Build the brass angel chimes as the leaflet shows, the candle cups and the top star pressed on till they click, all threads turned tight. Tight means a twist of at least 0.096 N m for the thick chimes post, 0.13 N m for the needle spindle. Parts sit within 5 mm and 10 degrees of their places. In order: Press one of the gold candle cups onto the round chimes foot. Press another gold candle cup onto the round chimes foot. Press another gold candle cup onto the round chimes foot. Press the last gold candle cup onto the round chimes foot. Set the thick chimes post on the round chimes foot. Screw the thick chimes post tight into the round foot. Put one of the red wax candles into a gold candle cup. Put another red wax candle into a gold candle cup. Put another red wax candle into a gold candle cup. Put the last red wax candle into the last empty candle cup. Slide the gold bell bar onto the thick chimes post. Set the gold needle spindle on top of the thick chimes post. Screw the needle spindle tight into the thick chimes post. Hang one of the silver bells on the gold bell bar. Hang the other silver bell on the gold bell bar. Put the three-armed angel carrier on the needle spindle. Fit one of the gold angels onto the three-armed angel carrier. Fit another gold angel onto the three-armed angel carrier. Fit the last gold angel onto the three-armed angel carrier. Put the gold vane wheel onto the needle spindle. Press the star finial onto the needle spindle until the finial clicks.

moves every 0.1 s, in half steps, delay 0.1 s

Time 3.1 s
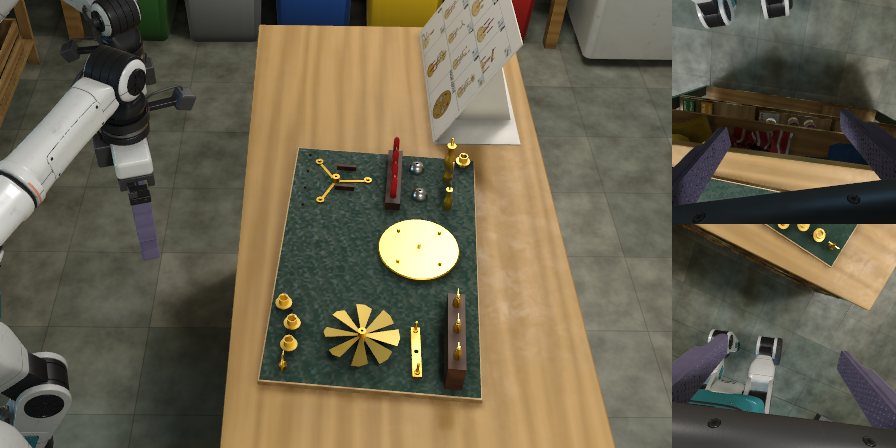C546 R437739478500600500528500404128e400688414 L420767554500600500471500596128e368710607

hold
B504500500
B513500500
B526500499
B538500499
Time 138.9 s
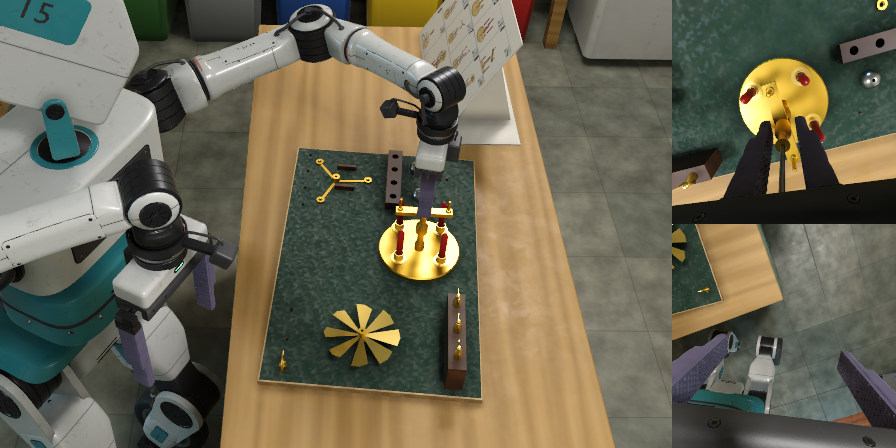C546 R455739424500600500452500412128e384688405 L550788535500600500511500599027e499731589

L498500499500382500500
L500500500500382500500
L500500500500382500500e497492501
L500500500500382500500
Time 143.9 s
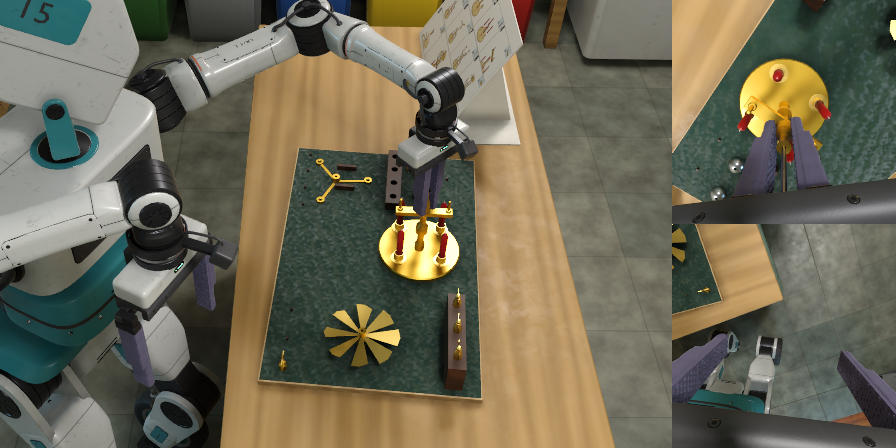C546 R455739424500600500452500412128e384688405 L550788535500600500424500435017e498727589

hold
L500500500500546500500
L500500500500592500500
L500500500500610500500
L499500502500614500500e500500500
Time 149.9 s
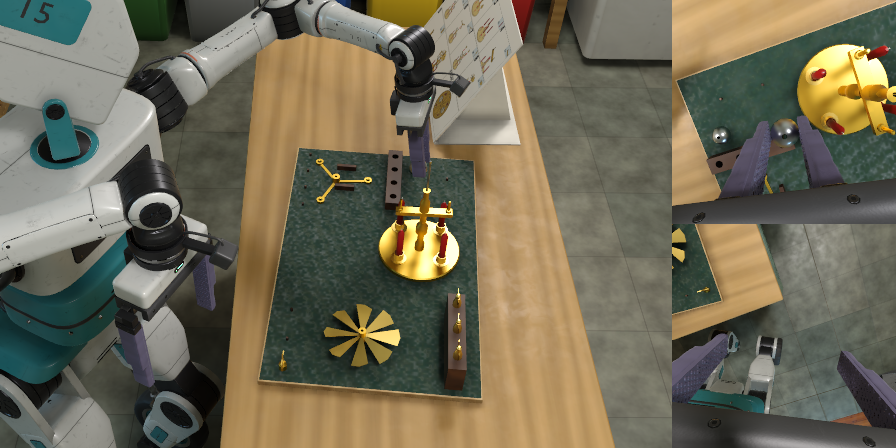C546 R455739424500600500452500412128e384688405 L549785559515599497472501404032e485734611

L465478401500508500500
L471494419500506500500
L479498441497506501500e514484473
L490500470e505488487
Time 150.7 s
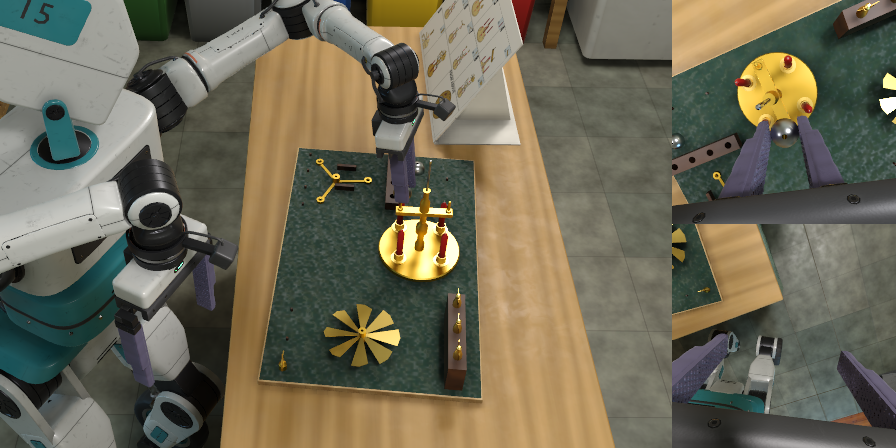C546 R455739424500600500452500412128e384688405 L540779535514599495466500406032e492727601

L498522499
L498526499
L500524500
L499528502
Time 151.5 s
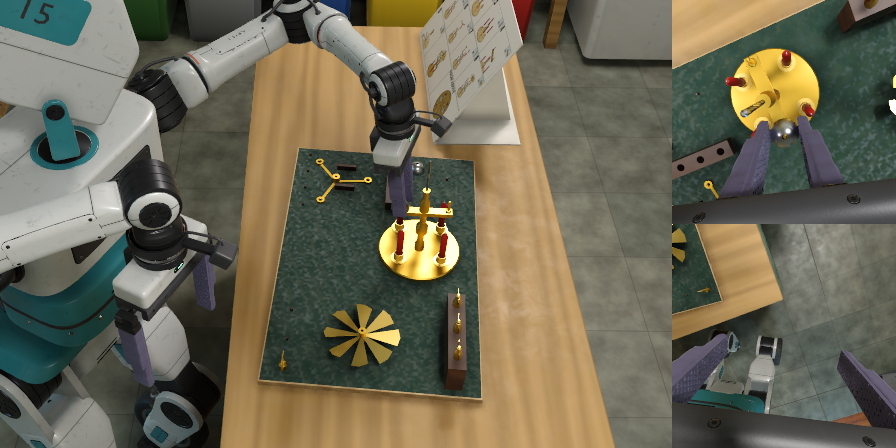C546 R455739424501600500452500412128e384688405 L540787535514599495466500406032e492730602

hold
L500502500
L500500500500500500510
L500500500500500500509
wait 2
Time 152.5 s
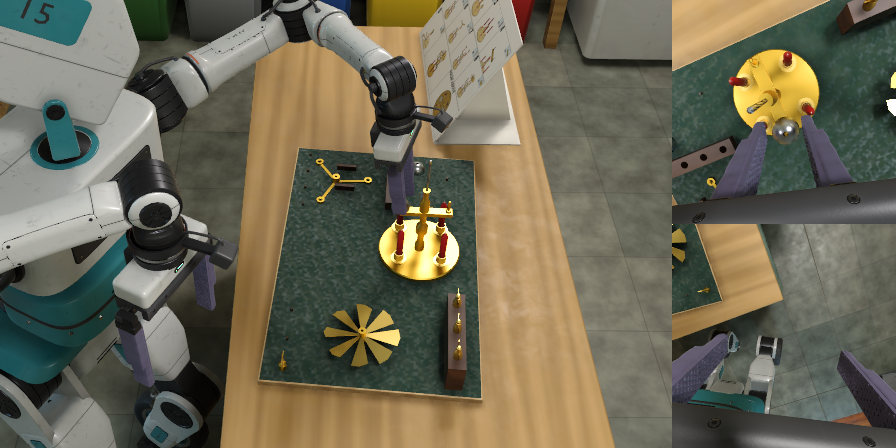C546 R455739424500600500452500412128e384688405 L540783536514599495466500406041e492729602

L521478587500496500500
L527502611500494500500
L527518615500494500500
L526534612502494501500e464528544
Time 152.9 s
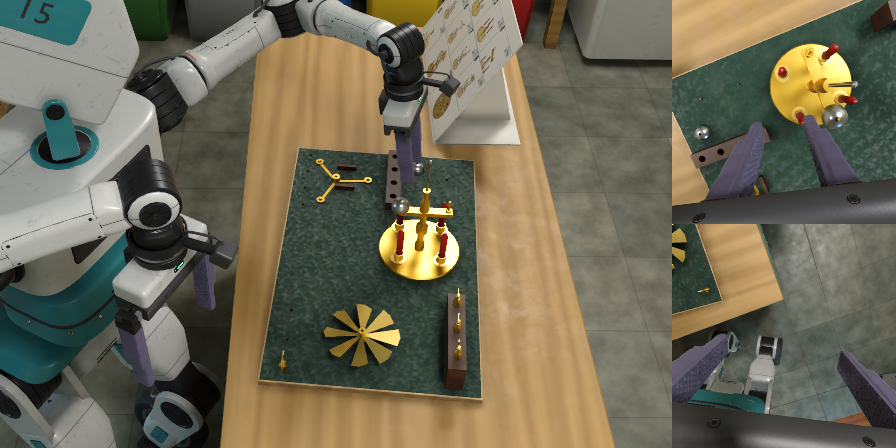C546 R455739424501600500452500412128e384688405 L545780554514599495469499405047e487732609

L526548608503494499500
L526558602501494498500
L523568598502494501500
L523570592502494501500
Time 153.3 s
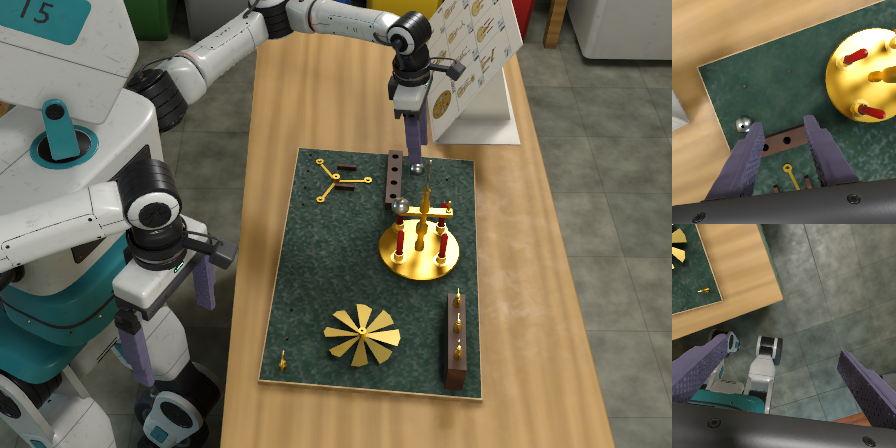C546 R455739424501600500452500412128e384688405 L551791577514599496473500404047e479739618

L520570582
L513564556501496498500
L507552528
L504528508
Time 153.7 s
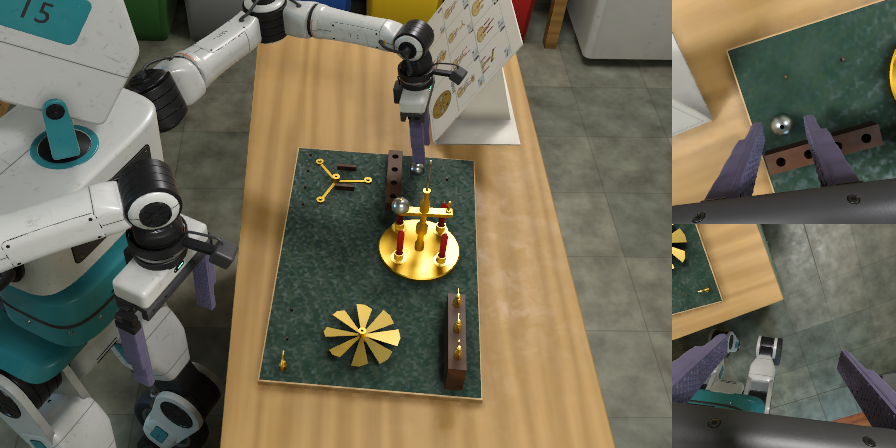C546 R455739424501600500452500412128e384688405 L554806592514599496476500403047e475744622

L501508503
L500500500
hold
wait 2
L498520499
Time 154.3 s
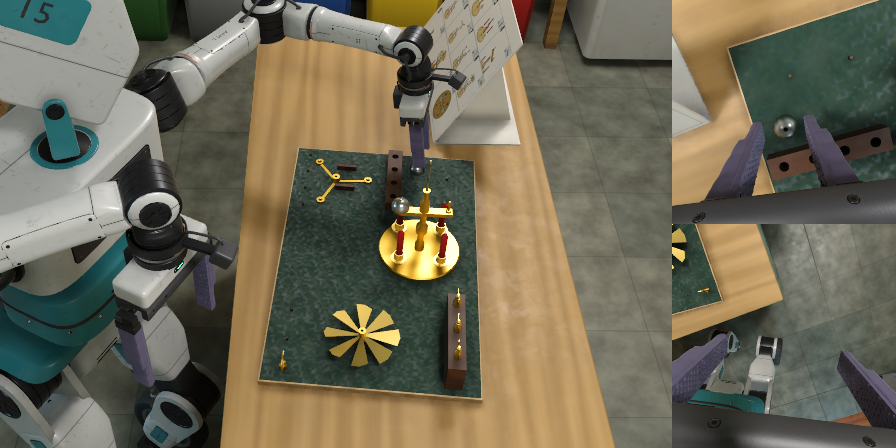C546 R455739424501600500452500412128e384688405 L555808593515599497476500403047e475745622

L499540497
L500544500
L500534500
L500520500
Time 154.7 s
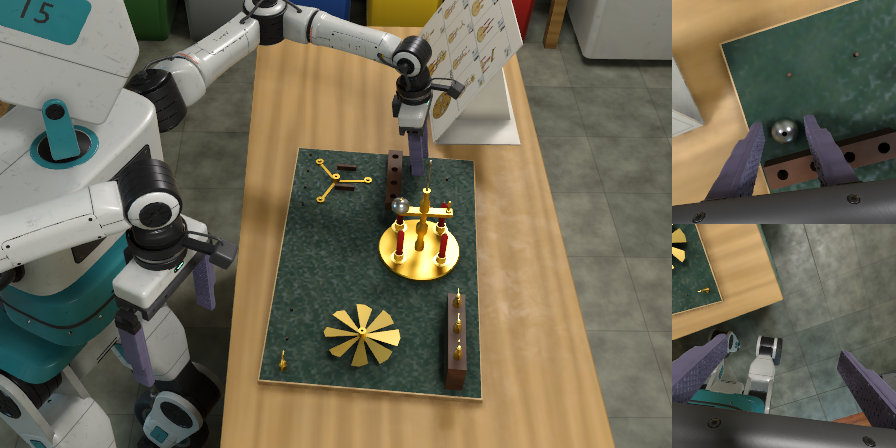C546 R455739424500600500452500412128e384688405 L555815593515599497476500403047e475745622

hold
hold
L500500500500500500480
hold
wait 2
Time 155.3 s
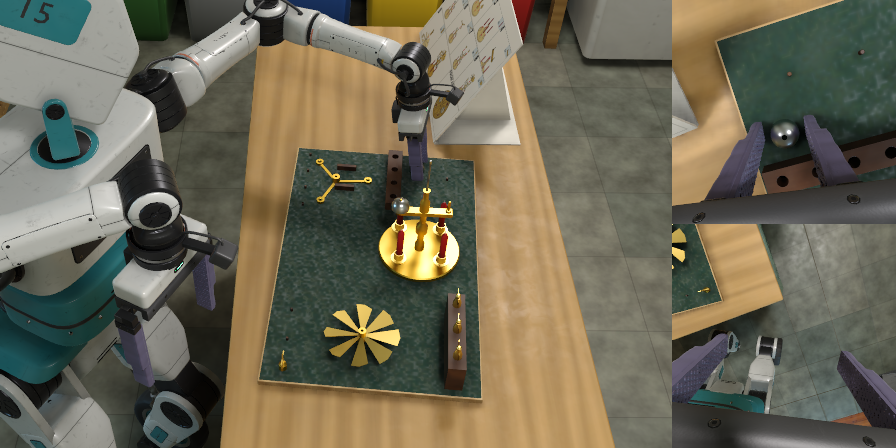C546 R455739424501600500452500412128e384688405 L555817593515599497476500403047e475746622

hold
hold
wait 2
L501472498
L505442491500502500500
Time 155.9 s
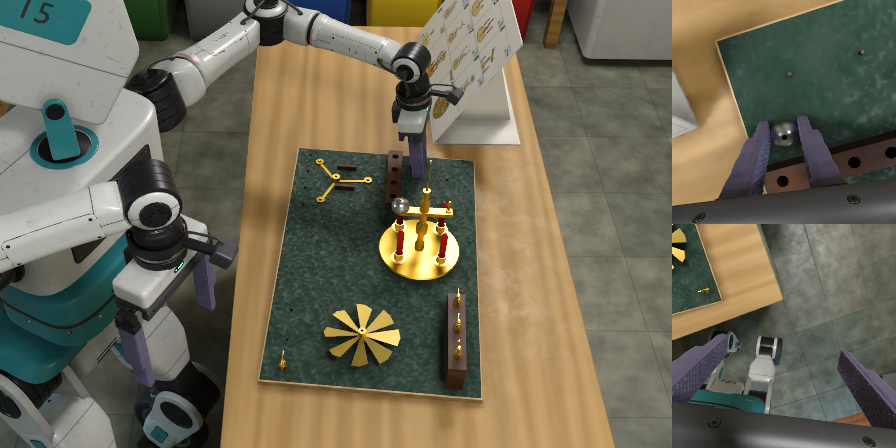C546 R455739424500600500452500412128e384688405 L555817593515599497476500403033e475746622

L519422467500506500500
L536418439500512500500e548458458
L549426416502516501500e560452442
L551434404502518501500e566452427
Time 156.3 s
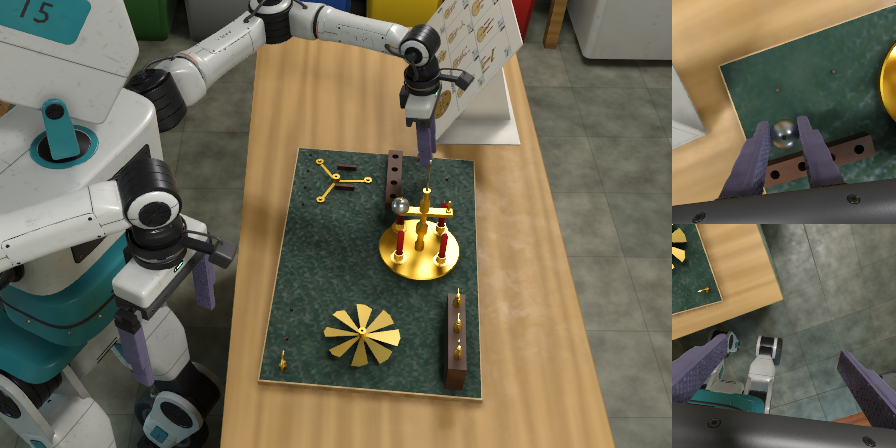C546 R455739424501600500452500412128e384688405 L558802586514599496472500404033e480741618

L540446393500518500500
L530444392499518497500
L510442388500520500500
L493442388500520500500
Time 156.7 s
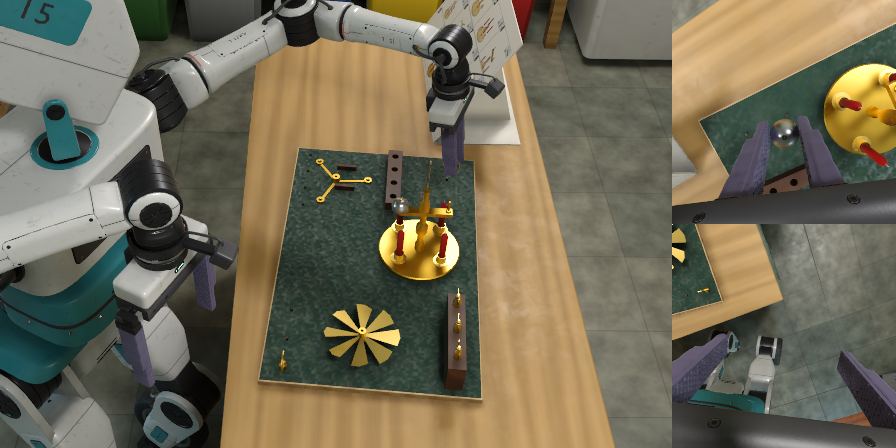C546 R455739424500600500452500412128e384688405 L567789563514599494459501409033e492732602

L482446389498518499500
L477454397498518499500
L479482424500514500500
L487510455500508500500
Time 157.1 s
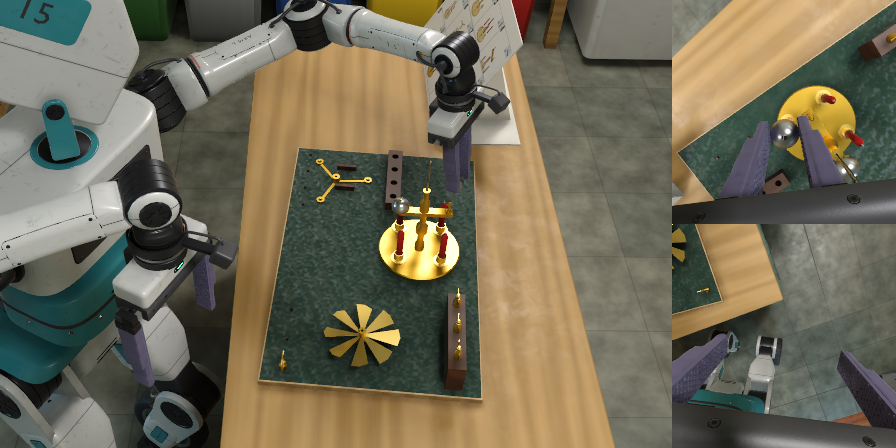C546 R455739424500600500452500412128e384688405 L564777539513599493446501416033e497726590

L494516481
L498508495
hold
hold
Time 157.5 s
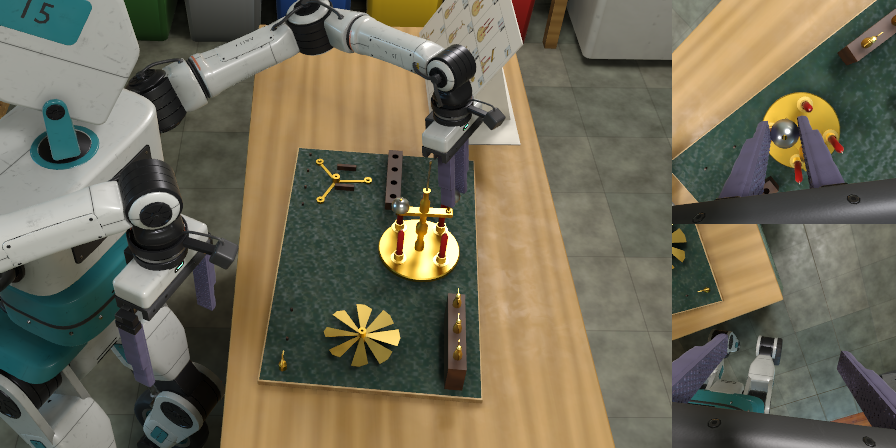C546 R455739424500600500452500412128e384688405 L562779533513599492443501418033e498726588

L501510503
L501522503e498502506
L499526502
L500522500
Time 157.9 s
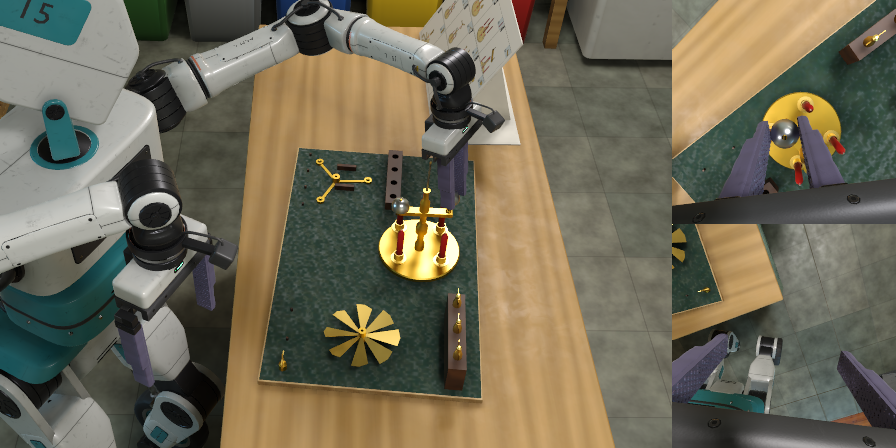C546 R455739424500600500452500412128e384688405 L562781533512599492443501418033e498726588

L500528500
L500528500
L500518500
hold
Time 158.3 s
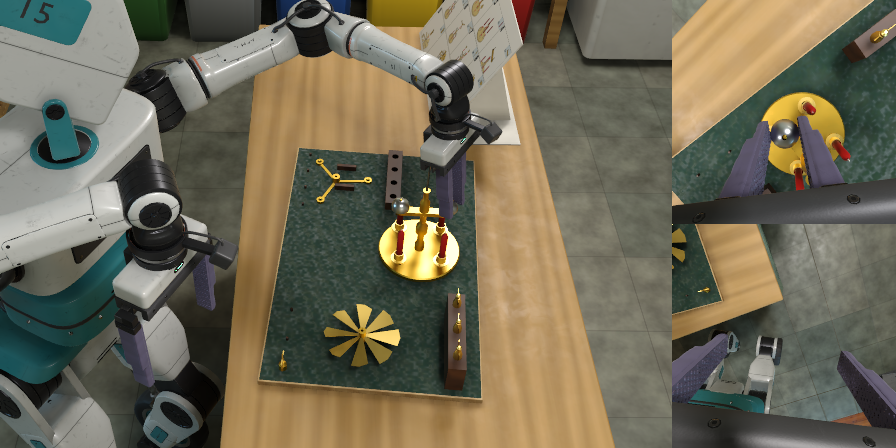C546 R455739424500600500452500412128e384688405 L562787533513599492443501418033e498728589

hold
hold
L500502500
L500500500500500500510
L500500500500500500509
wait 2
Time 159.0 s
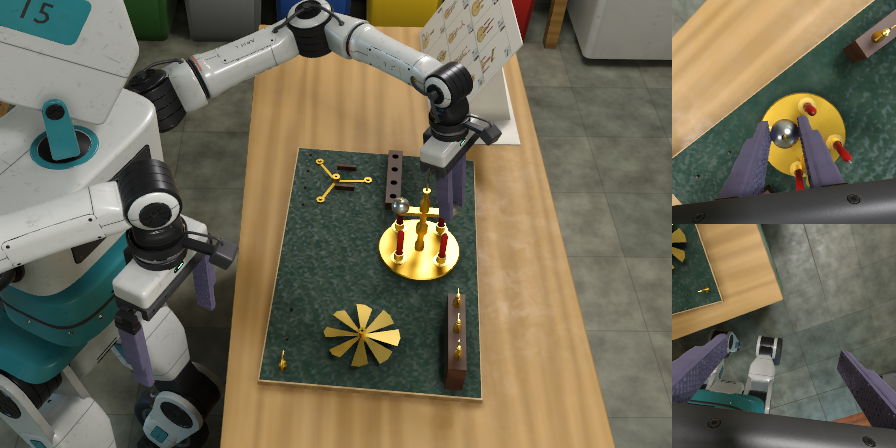C546 R455739424500600500452500412128e384688405 L562787533513599492443501418033e498728589

hold
hold
L500494500
L500472500
L500442500
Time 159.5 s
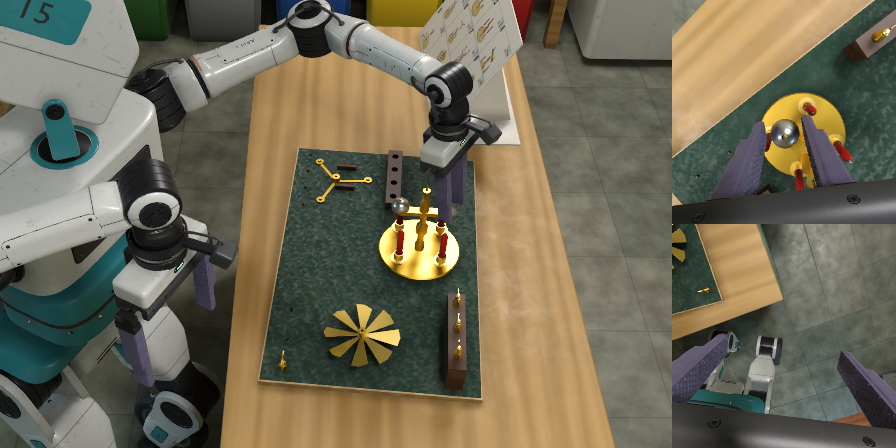C546 R455739424500600500452500412128e384688405 L562787533513599492443501418042e498728589

L500410500
L500392506500502500492
L494402534500508500500
L487430563500514500500
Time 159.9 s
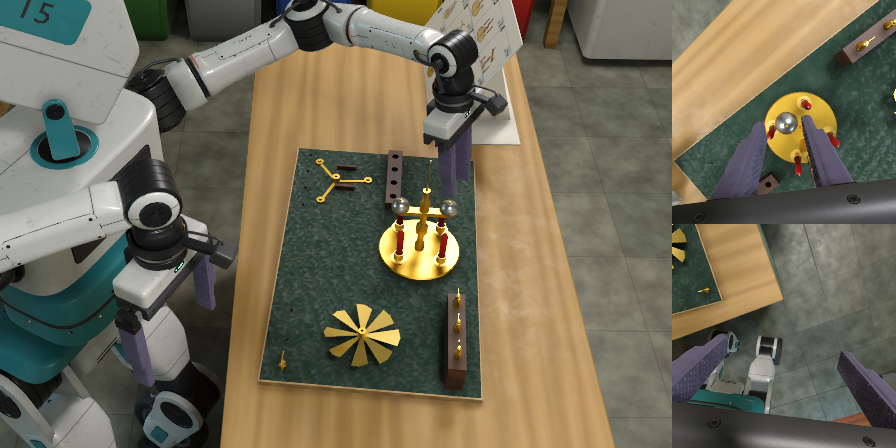C546 R455739424500600500452500412128e384688405 L562769534513599492443501418042e498722586

L483484590502520501500
L480536604502524501500e468528580
L476564604502526501500
L467570599499526502500
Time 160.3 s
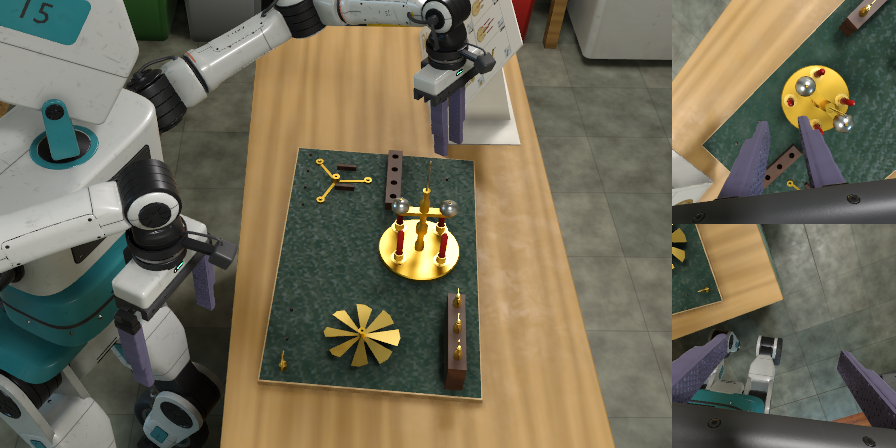C546 R455739424501600500452500412128e384688405 L559763549512599491434501425034e492723598

L455572590499526502500
L443574579502526501500
L427574564502528501500
L415572551501528503500
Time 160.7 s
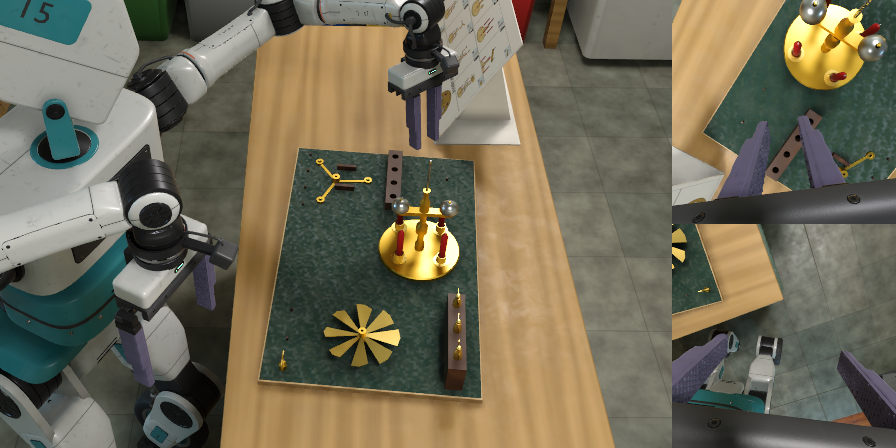C546 R455739424500600500452500412128e384688405 L550780571509599489419501442034e481736616

L403568536499526502500
L399568524499524502500
L397566519499524502500e418566536
L402560517499522502500
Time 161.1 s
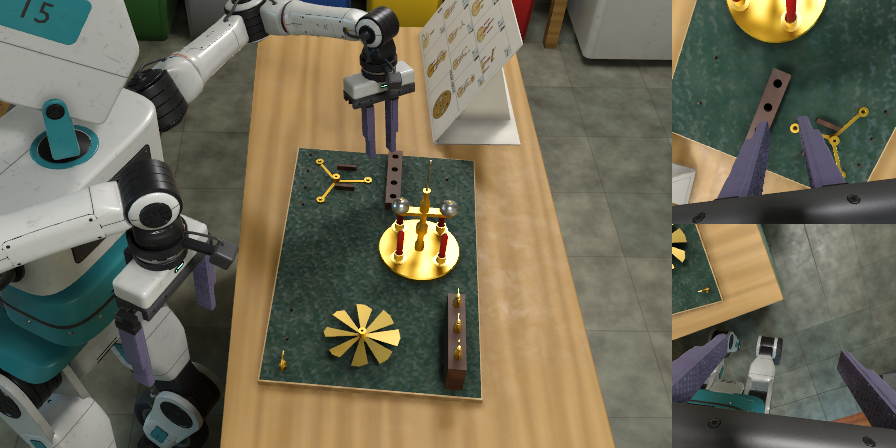C546 R455739424500600500452500412128e384688405 L529796580507599487409501459034e464750629

L421548511499518502500
L444534507499512502500
L471518504499506502500
hold
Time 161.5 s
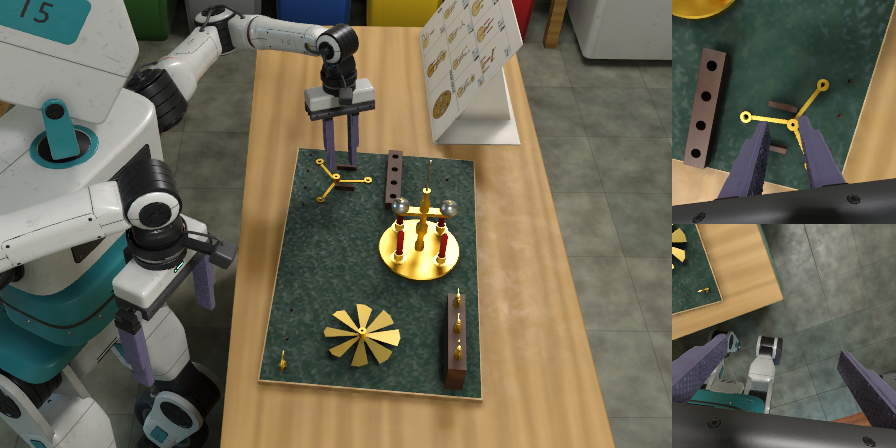C546 R455739424500600500452500412128e384688405 L512806583505599486404501472034e449761633

hold
hold
L498520499
L498538499501500503500
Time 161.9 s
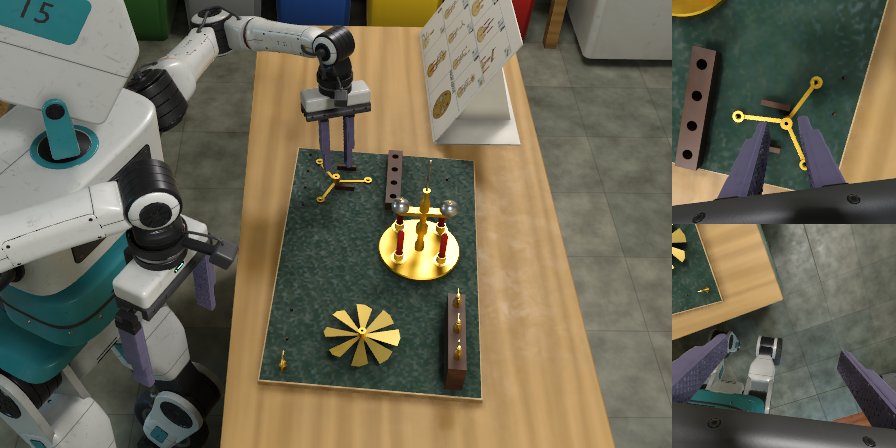C546 R455739424500600500452500412128e384688405 L511807584505599485404501473034e448761634

L498542499
L500534500
L500518500
L500504500
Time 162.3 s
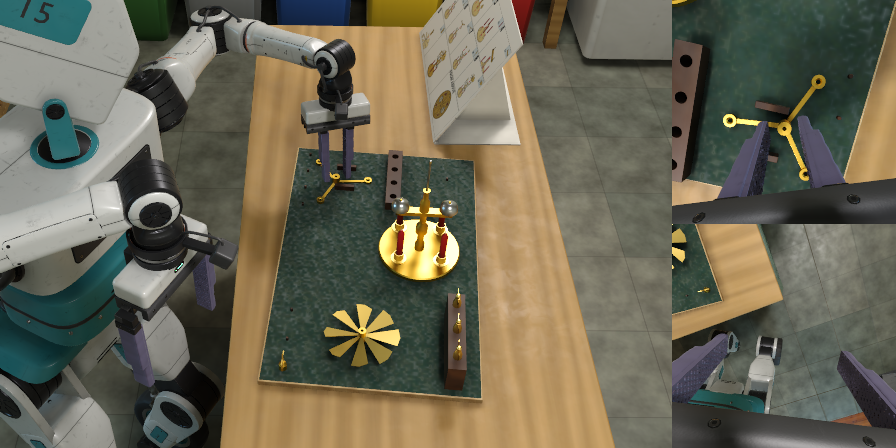C546 R455739424500600500452500412128e384688405 L511815583503599486404499473034e447761634

L500500500
L500500500500500500467
Le501508498
hold
hold
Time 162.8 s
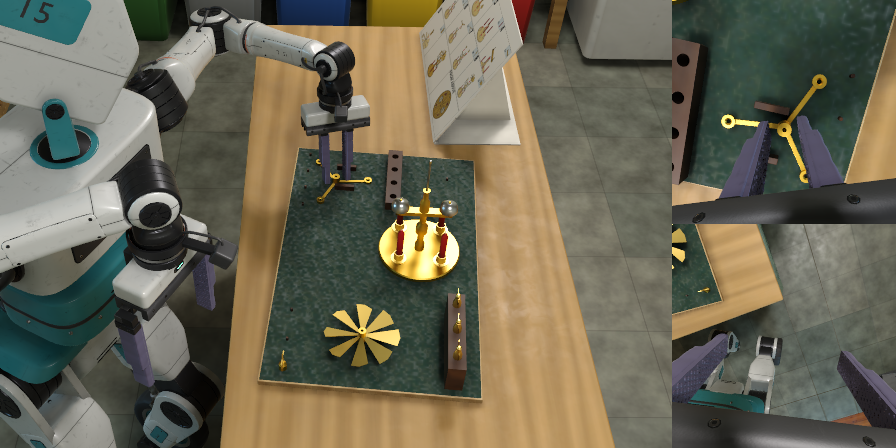C546 R455739424501600500452500412128e384688405 L511816583504599486404500473021e446761634

hold
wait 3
L503472497
L508444490500496500500
L525424467500492500500
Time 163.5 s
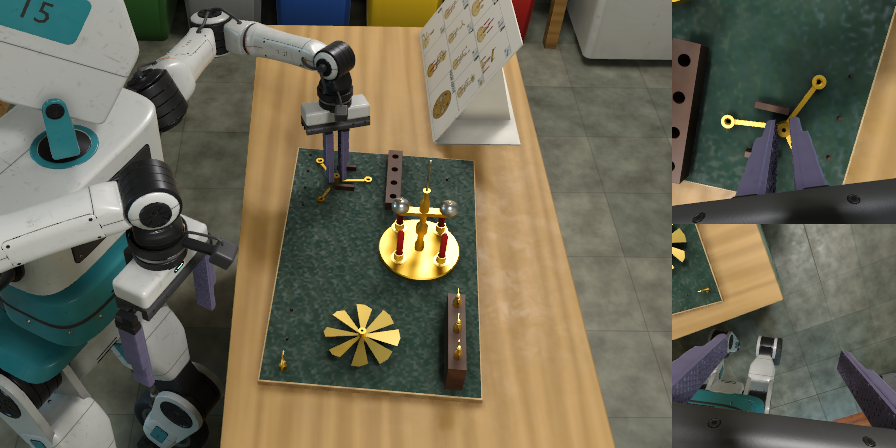C546 R455739424500600500452500412128e384688405 L511813583504599486404500473014e447761634

L544416446500486500500
L555412433500484500500
L558414432500482500500
L558414430500482500500
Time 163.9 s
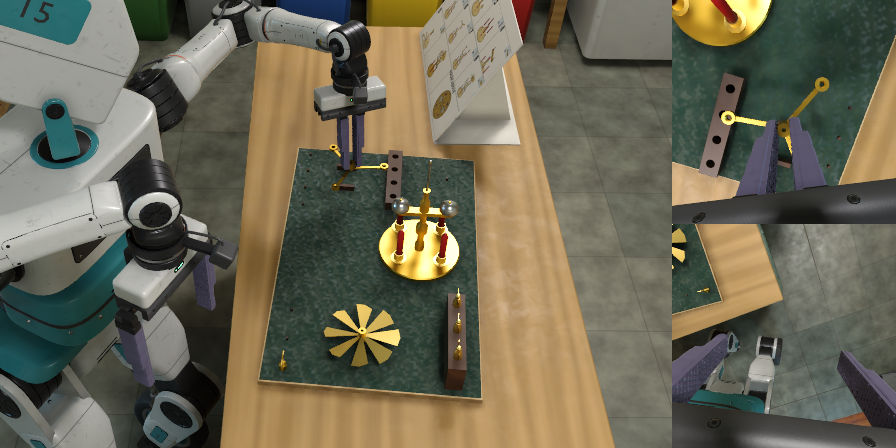C546 R455739424500600500452500412128e384688405 L519796573505599487407500464014e462751630

L558412430500482500500
L558414430500484500500e567428442
L556414429499484497500
L556412431499482497500
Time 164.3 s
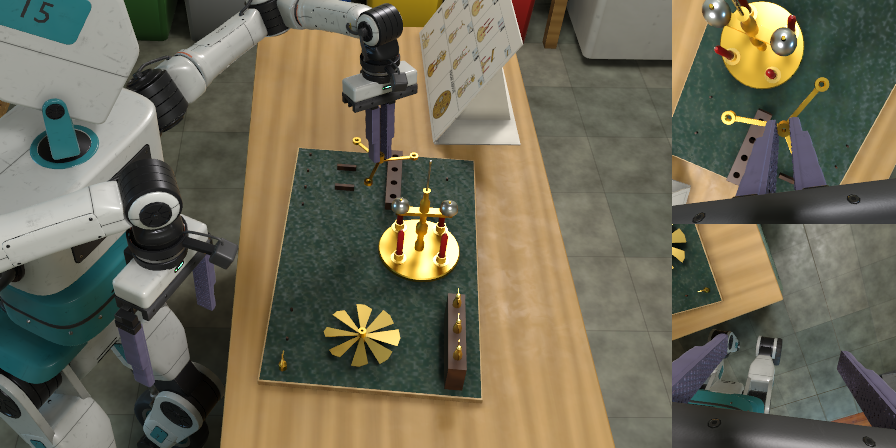C546 R455739424501600500452500412128e384688405 L531777558505599488412499452014e480736617

L556414431501482498500
L558418432501482498500
L554426437499484497500
L540458451498488499500
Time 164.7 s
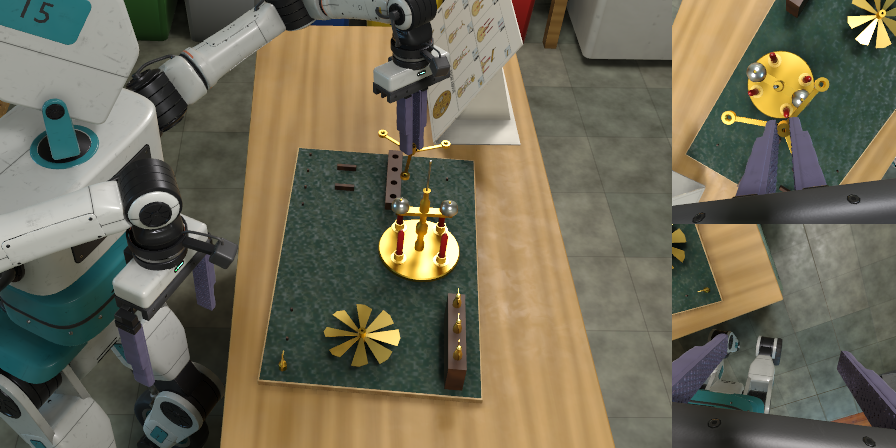C546 R455739424501600500452500412128e384688405 L542760544507599488418499442014e491721599

L526494469501492498500
L515508489501496498500
L505504498
L500500500498500499500
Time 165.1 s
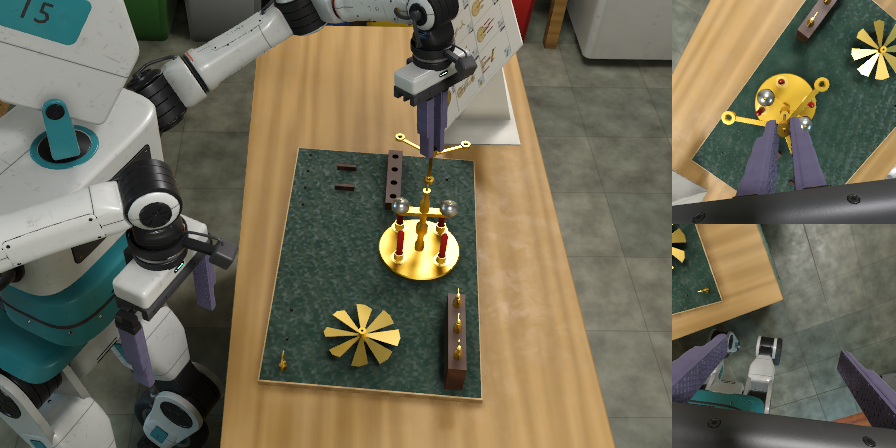C546 R455739424500600500452500412128e384688405 L550753535509599489424500435014e494717589

hold
L500502500
L499510502500492500500
L499520502500486500500
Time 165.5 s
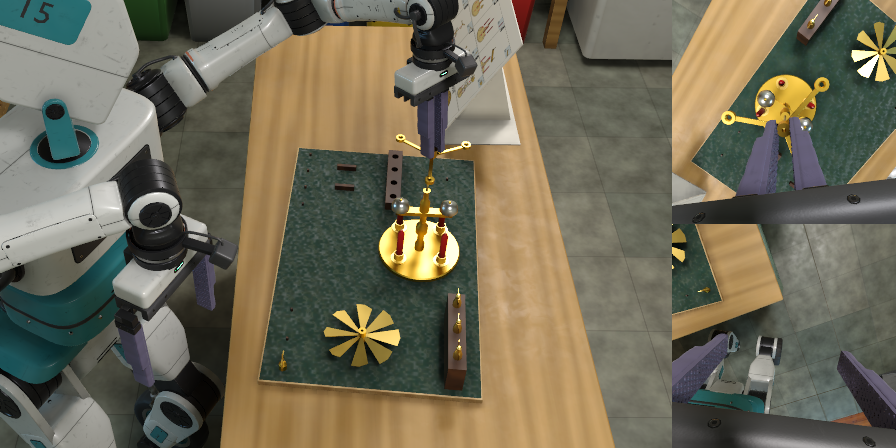C546 R455739424500600500452500412128e384688405 L550754535509599488424499435014e494717590

L499522502500490500500
L500524500e497502507
L500528500
L500534500
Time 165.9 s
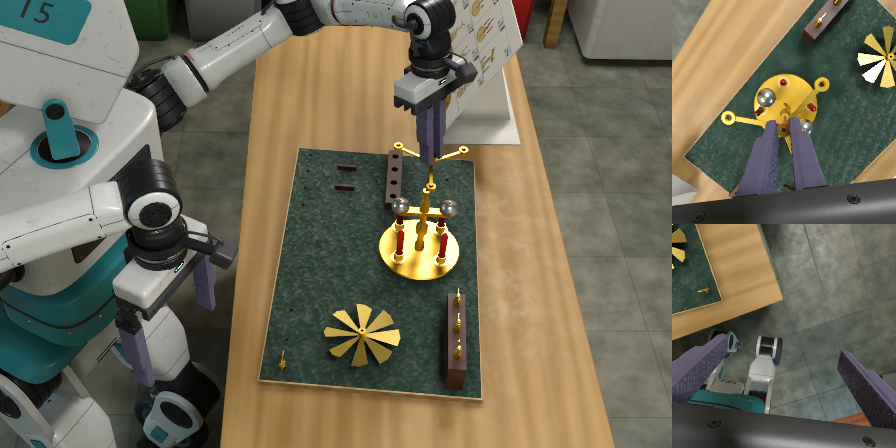C546 R455739424500600500452500412128e384688405 L550758535510599489428499430014e494718592

L500538500
L500538500
L500538500
L500538500
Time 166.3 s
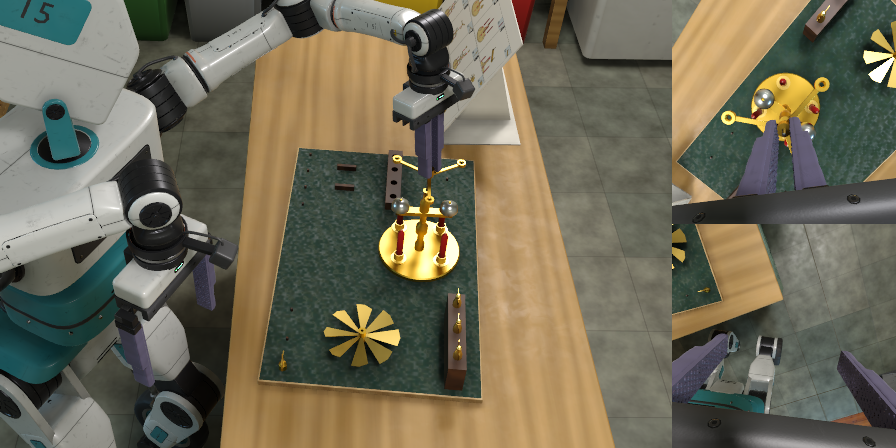C546 R455739424500600500452500412128e384688405 L550766535510599489428499430014e494722594

L500536500
L500532500
L500518500
hold
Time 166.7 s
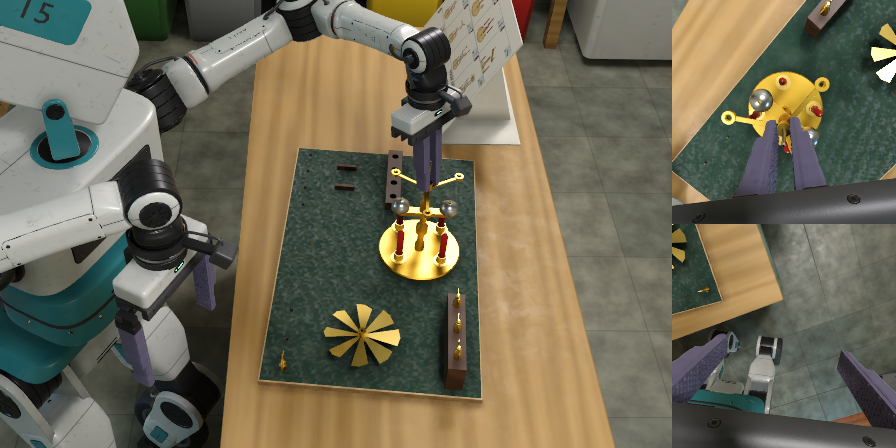C546 R455739424501600500452500412128e384688405 L550774535510599489428499430014e494725596

L500504500
hold
hold
L500502500
L500500500500500500514
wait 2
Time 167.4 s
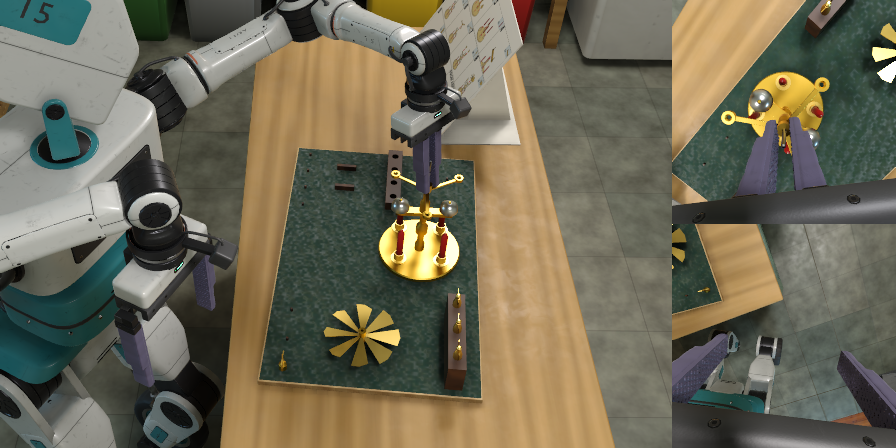C546 R455739424500600500452500412128e384688405 L550774535510599489428500430014e494725596

hold
L500496500
L500472500
L503446493500502500500
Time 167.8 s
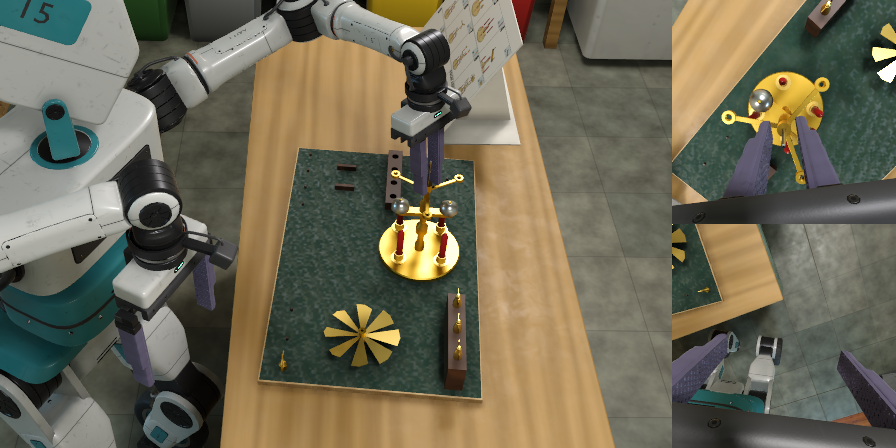C546 R455739424500600500452500412128e384688405 L550774535510599489428500430028e494725596

L512444457498516499500
L521460420496530499500
L531496396494536498500
L535528385493540497500
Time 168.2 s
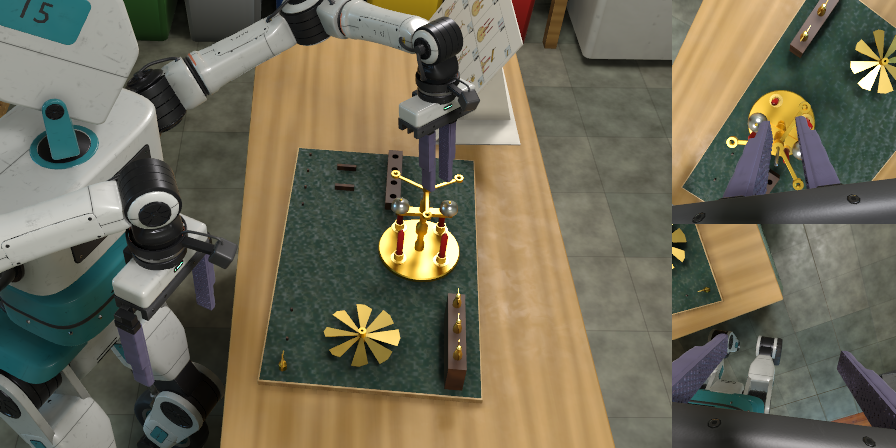C546 R455739424501600500452500412128e384688405 L553764523509599486419499442028e497720587

L533556390493540495500e527514416
L530572398493536495500
L527580405494532493500
L525584417494530493500
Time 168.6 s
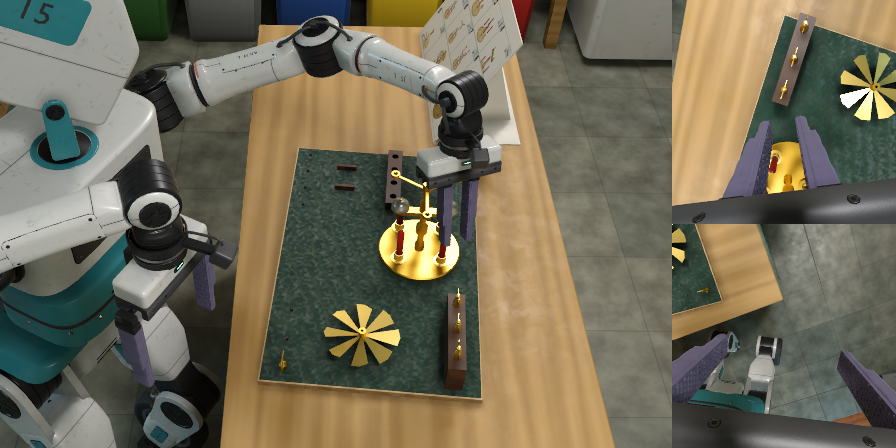C546 R455739424501600500452500412128e384688405 L559776500505598479406498467028e502723568

L519576445495520496500
L510560474497510497500
L504534491
hold
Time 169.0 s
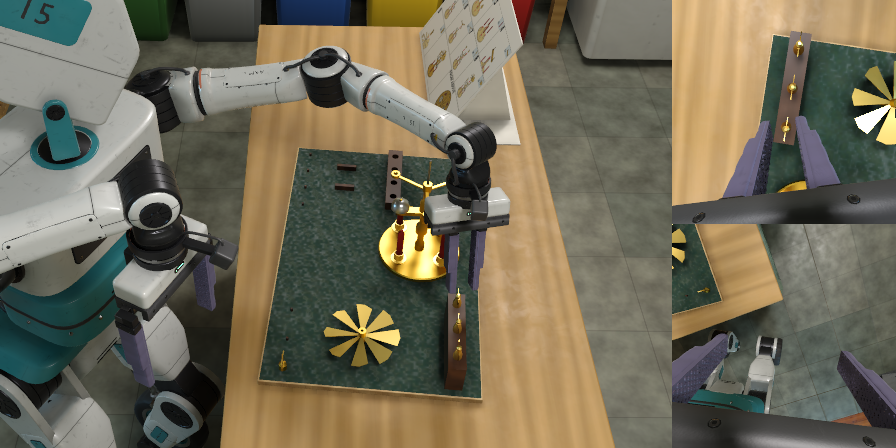C546 R455739424501600500452500412128e384688405 L562791489505597476402500480028e505731558

hold
hold
L499522502
L499544504
